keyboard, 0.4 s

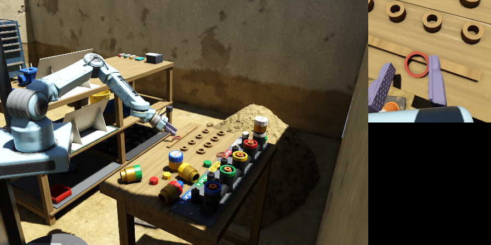R -33 632 1285, 82 56 -14, -7 -14 -99, 50. Base. Camera 674, 1 41 91, 100 -3 0

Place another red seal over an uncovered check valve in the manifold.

> d7 f17 s1
